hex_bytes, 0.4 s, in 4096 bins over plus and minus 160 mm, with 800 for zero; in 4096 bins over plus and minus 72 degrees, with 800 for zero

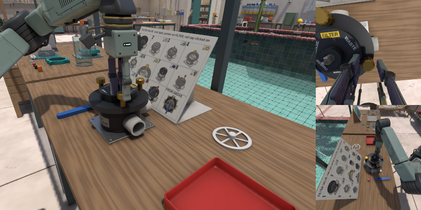R -85 185 446, 0 100 0, 53 0 -85, 37. Camera 331, 1 45 89, 100 -3 0

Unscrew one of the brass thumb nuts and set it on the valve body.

8008008007FF802B58D5B
